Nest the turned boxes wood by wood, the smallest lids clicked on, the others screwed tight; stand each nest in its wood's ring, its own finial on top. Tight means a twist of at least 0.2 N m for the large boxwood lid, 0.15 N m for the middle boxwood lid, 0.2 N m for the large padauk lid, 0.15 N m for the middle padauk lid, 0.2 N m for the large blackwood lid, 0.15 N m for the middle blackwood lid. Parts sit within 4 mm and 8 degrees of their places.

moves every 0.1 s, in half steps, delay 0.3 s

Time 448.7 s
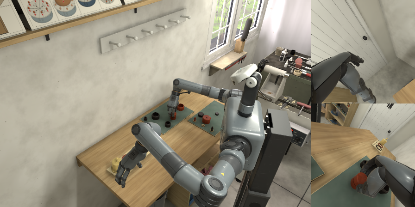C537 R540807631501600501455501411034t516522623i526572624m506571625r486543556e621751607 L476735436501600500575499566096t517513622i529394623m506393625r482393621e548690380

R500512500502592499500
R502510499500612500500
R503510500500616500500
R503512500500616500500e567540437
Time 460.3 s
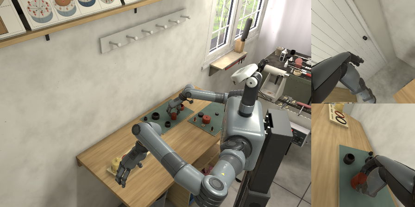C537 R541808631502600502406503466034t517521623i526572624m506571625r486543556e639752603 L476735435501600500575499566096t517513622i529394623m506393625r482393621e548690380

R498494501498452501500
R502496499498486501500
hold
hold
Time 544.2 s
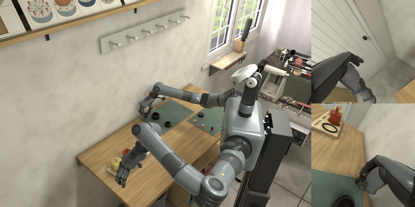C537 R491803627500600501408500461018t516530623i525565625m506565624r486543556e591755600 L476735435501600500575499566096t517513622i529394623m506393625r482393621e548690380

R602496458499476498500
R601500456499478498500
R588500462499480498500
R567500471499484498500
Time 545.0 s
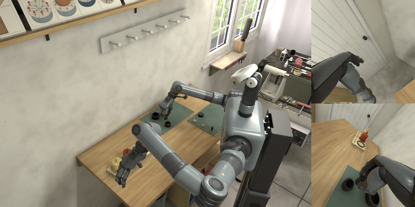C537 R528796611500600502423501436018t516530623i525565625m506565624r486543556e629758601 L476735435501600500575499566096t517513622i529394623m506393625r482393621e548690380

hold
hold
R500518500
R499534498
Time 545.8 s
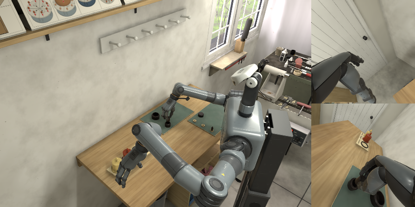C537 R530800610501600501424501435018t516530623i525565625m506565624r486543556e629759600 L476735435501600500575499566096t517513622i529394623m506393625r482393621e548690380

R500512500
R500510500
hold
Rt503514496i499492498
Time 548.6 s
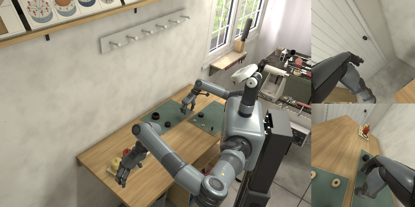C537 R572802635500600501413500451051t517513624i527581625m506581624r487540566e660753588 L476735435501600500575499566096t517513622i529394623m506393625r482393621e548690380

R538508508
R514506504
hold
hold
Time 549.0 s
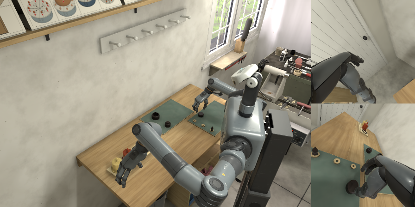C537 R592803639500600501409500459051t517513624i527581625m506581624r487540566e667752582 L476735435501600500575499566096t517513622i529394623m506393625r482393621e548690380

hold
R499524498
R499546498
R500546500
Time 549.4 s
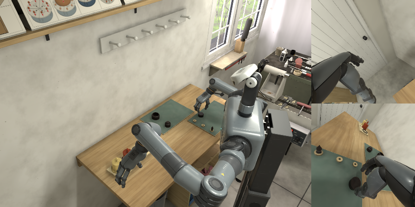C537 R593803639500600501409501459051t517513624i527581625m506581624r487540566e667752582 L476735435501600500575499566096t517513622i529394623m506393625r482393621e548690380

R500536500
R500522500
R500512500
hold
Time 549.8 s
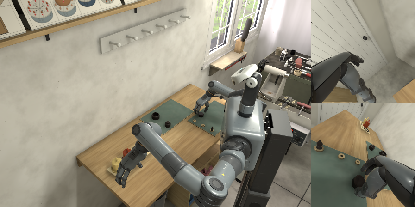C537 R593812639501600501409501459051t517513624i527581625m506581624r487540566e665754581 L476735435501600500575499566096t517513622i529394623m506393625r482393621e548690380

hold
hold
Rt500506500i500495500m500495500
R501500502
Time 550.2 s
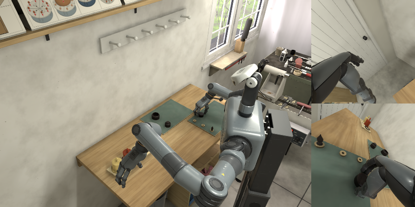C537 R593814639500600501409501459051t517513624i527581625m506581624r487540566e665755581 L476735435501600500575499566096t517513622i529394623m506393625r482393621e548690380

Ri500495500m500495500
R500500500502500499500t500504500i499494500m500496500
Rt500504500i499494500m500496500
Rt500499500i500497500m500496500
Rt500506499i500496499m500498500
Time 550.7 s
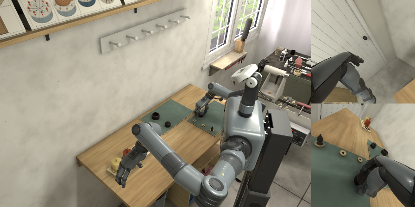C537 R593814640501600501409501459041t517518624i526576625m506575624r487540566e665755581 L476735435501600500575499566096t517513622i529394623m506393625r482393621e548690380

Rt502521495i499489497m500492497r500500498
Rt503535489i499483495m500486495r500500497
Rt504537487i499482495m500484494
Rt505537487i498480495m500483494r500500497
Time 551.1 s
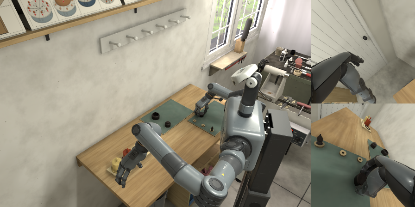C537 R593814640501600502409502459037t517519624i526572625m506573624r487540566e665755581 L476735435501600500575499566096t517513622i529394623m506393625r482393621e548690380

Rr500500497
hold
Rr500500497
R500494500
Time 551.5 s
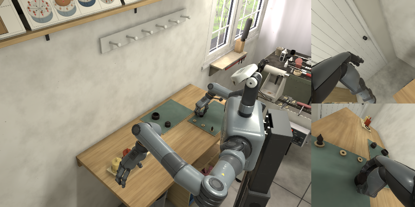C537 R593814640501600502409502459034t516521623i526572625m506572624r487540562e665755581 L476735435501600500575499566096t517513622i529394623m506393625r482393621e548690380

R500472500
R496448498500494500500r500501498
R467436485500478500500
R436438472500464500500
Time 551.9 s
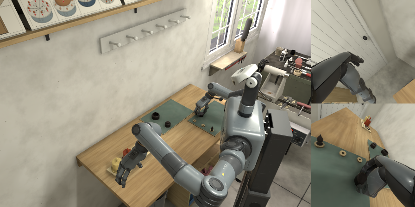C537 R593813640501600502409502459034t516521623i526572625m506572624r487540559e665755581 L476735435501600500575499566096t517513622i529394623m506393625r482393621e548690380

R407460462498454501500t506536487r500501499
R392484456497450500500
R388496455499450498500
R390498453500452500500
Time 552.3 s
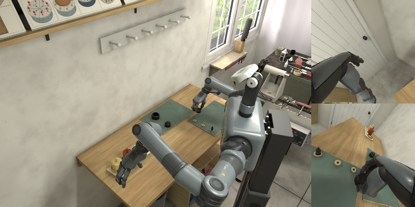C537 R583800635500600502419502442034t516521623i526572625m506572624r487541557e663751586 L476735435501600500575499566096t517513622i529394623m506393625r482393621e548690380

R390498450498452501500
R390498450498450501500
R391498452501450502500
R395498454501452502500
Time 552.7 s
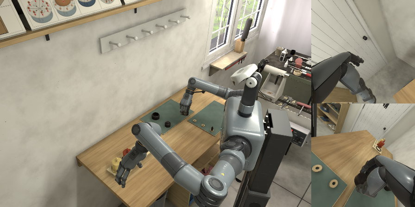C537 R559799625501600501446502416034t516521623i526572625m506572624r486542557e646752599 L476735435501600500575499566096t517513622i529394623m506393625r482393621e548690380

R413498463501462502500
R438496471500474503500
R468496483498486501500
R488498494500494500500
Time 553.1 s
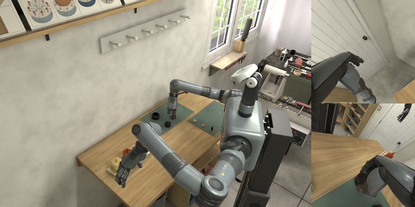C537 R536799615501600501480501402034t516521623i526572625m506572624r486542557e621752607 L476735435501600500575499566096t517513622i529394623m506393625r482393621e548690380

hold
R500500500
hold
hold
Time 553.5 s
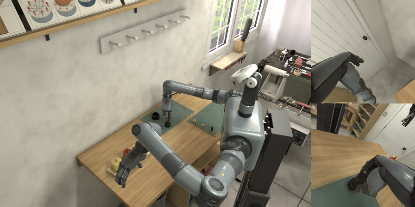C537 R530799612501600501490501401034t516521623i526572625m506572624r486542557e610752607 L476735435501600500575499566096t517513622i529394623m506393625r482393621e548690380

R502514499
R503530497
R502534499
R500528500
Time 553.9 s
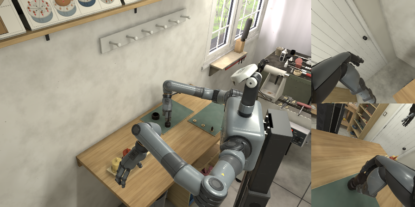C537 R529799612500600501490501401034t516521623i526572625m506572624r486542557e610752607 L476735435501600500575499566096t517513622i529394623m506393625r482393621e548690380

R499520498
R499514498501500502500t507536487r500501500
R500510500
R502510499
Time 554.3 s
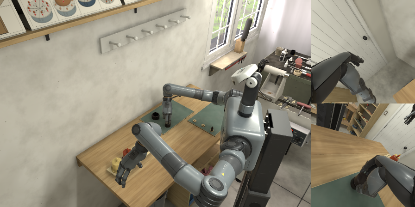C537 R530806611501600501490501401034t516521623i526572625m506572624r486542557e610754605 L476735435501600500575499566096t517513622i529394623m506393625r482393621e548690380

hold
hold
hold
R502508499499548498500
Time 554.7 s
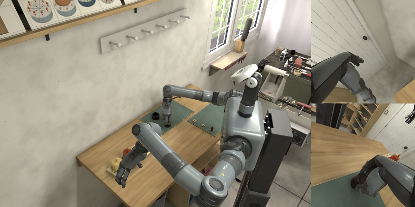C537 R530808611500600502490502401034t518521623i526572625m506572624r486543557e610755605 L476735435501600500575499566096t517513622i529394623m506393625r482393621e548690380

R503510497500598500500
R505510496498616501500
R503510497498618501500
R503510497500618500500e584538442
R502510496500616500500e564550427
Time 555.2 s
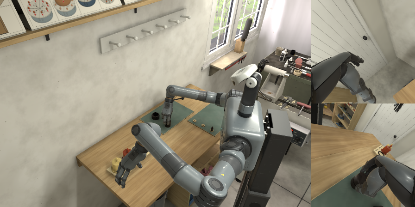C537 R529808611500600502456502410034t519521623i526572625m506571624r486543557e619757603 L476735435501600500575499566096t517513622i529394623m506393625r482393621e548690380

R502510496498616501500e537560413
R502510496498616501500t504536487i498480494e507568398
R499510496500618500500
R499510496500618500500
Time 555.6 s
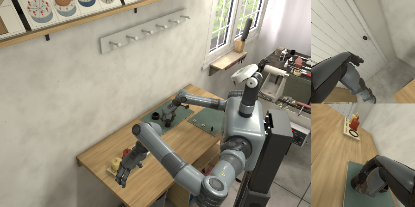C537 R529808610501600502401501488034t518521623i526572625m506572624r486543557e638769587 L476735435501600500575499566096t517513622i529394623m506393625r482393621e548690380

R497510497500618500500
R497508497499608498500
R499500496500568497500
R500494497502516499500
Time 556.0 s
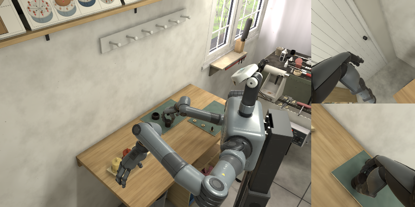C537 R529808610500600501421499561034t517521623i526572625m506572624r486543557e633779570 L476735435501600500575499566096t517513622i529394623m506393625r482393621e548690380

R501492502502456499500
R504494502502408499500e570474564
R506498501500388500500
R503498500498382501500
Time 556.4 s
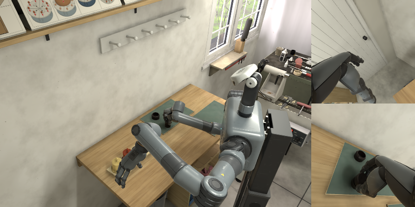C537 R529808610500600501455499589034t517521623i526572625m506572624r486543557e624783561 L476735435501600500575499566096t517513622i529394623m506393625r482393621e548690380

R500498500498382501500
R501498502498384501500e515428604
R501498504498384501500
R500496503498384501500e454444579
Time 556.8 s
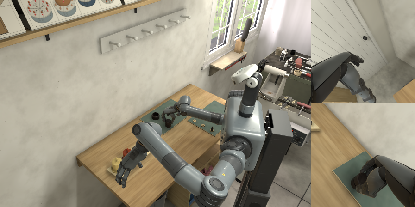C537 R530807610501600502407500536034t517521623i526572625m506572624r486543557e636776576 L477735435501600500575499566096t517513622i529394623m506393625r482393621e548690380

R500494503498384501500
R498494504497384500500
R497496503499384498500
R497498503499392498500
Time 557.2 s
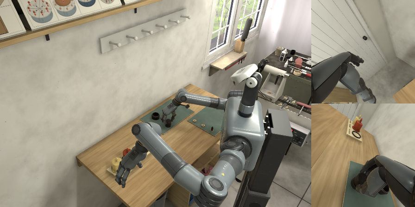C537 R530808610501600502413502452034t517521623i526572625m506572624r486543557e634762597 L476735435501600500575499566096t517513622i529394623m506393625r482393621e548690380

R498504501497432500500
R500510500498484501500
R503510497500544500500
R505510496499592498500e582530477
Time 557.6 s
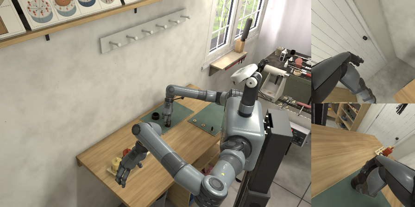C537 R529808611500600502485502401034t517521623i526572625m506572624r486543557e611754606 L476735435501600500575499566096t517513622i529394623m506393625r482393621e548690380

R505510496499612498500e600536465
R503510497499618498500e600534455
R503510497500618500500e588536444
R505510496500616500500e567546430
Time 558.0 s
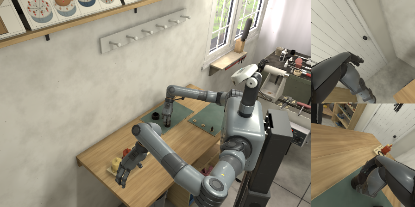C537 R529808611500600502455502410034t516521623i526571625m506572624r486543557e619756604 L476735435501600500575499566096t517513622i529394623m506393625r482393621e548690380

R503510495498616501500e540560413
R502510496498618501500e507570398
R499510496500618500500e476572391
R499510496500618500500t508536487
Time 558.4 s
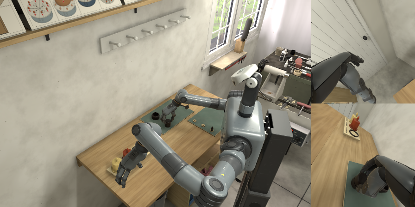C537 R530808610501600502401501488034t516521623i526571625m506572624r486543557e638768588 L476735435501600500575499566096t517513622i529394623m506393625r482393621e548690380

R497510497500618500500
R497508497499608498500
R499500496500568497500
R499494496502518499500
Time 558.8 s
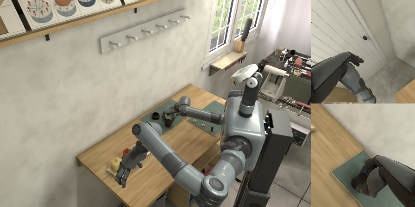C537 R529808610500600501421499561034t516521623i526572625m506572624r486543557e633779570 L476735435501600500575499566096t517513622i529394623m506393625r482393621e548690380

R500494500502456499500e537488529
R504496502500406500500
R506496501500388500500t503537487
R503496500500384500500
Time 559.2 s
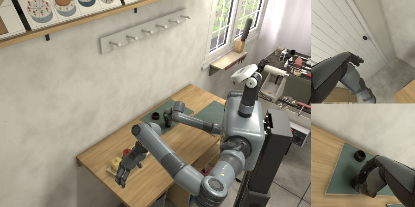C537 R529808610500600501459499591034t519521623i526572625m506571624r486543557e622784560 L476735435501600500575499566096t517513622i529394623m506393625r482393621e548690380

R501498502498382501500
R500498503498384501500
R498496504498384501500e483432594
R499494506498384501500
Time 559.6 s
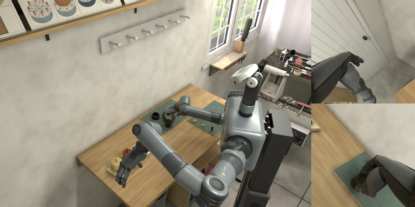C537 R530808610502600502403501526034t518521623i526572625m506571624r486543557e638771583 L477735435501600500575499566096t517513622i529394623m506393625r482393621e548690380

R501494504497384500500e430458563
R498496504497384500500
R497496503497384500500
R497494503497392500500
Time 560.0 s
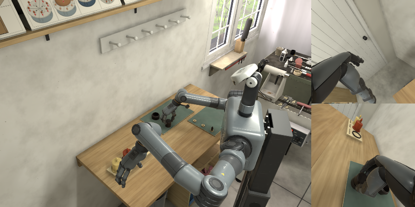C537 R530808610501600503413502451034t518521623i526572625m506571624r486543557e634761597 L476735435501600500575499566096t517513622i529394623m506393625r482393621e548690380

R498494501497432500500
R500496500500476500500
R502498499
hold
